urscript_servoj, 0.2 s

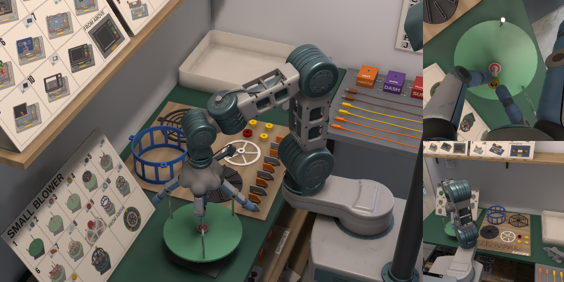R joints -2 -40 -6 121 7 66 -68, 442 179 1018, 2 -5 -100, -25 97 -5, 16, tips 0 -16 157, 120 0 142, 0 18 157, -117 0 144. Torso joints 591. Base. Camera -26 1258 2218, 29 -71 -64, -93 -36 -2
servoj([-0.0426, -0.7041, -0.1131, 2.1177, 0.1173, 1.1555, -1.1819])
rq_move(230)
set_thumb([0.000, -0.016, 0.157])
set_index([0.120, 0.000, 0.142])
set_middle([0.000, 0.018, 0.157])
set_ring([-0.117, 0.000, 0.144])
set_torso([0.591])
set_base([0.000, 0.000, 0.0000])

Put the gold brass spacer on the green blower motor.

servoj([-0.0417, -0.7038, -0.1061, 2.1291, 0.1123, 1.1371, -1.1777])
rq_move(254)
set_thumb([0.000, -0.015, 0.157])
set_middle([0.000, 0.015, 0.155])
set_ring([-0.116, 0.000, 0.144])
set_base([0.000, 0.000, 0.0002])
